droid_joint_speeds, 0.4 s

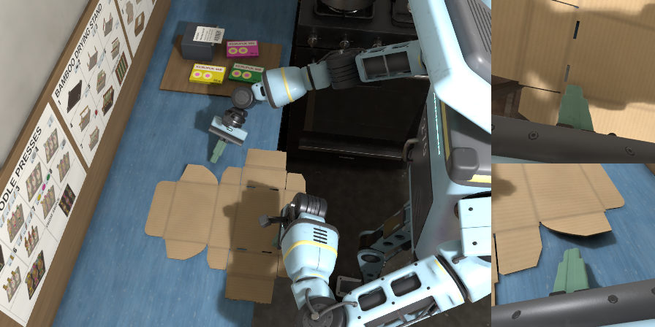R joints 57 21 -59 39 109 -47 -106, 615 -158 823, 35 69 -63, 92 -15 35, 0. L joints 71 30 -99 110 42 -78 90, 390 104 848, 32 1 -95, 3 -100 -1, 0. Torso joints 520. Base. Camera 371 657 2048, 10 -55 -83, -99 -16 -1

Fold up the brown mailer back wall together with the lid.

[0.15, -0.25, 0.01, -0.43, 0.02, -0.14, -0.14, 1.00, -0.10, -0.49, -0.01, -0.47, -0.10, 0.02, 0.08, 1.00, -0.002, 0.000, 0.000, 0.000]
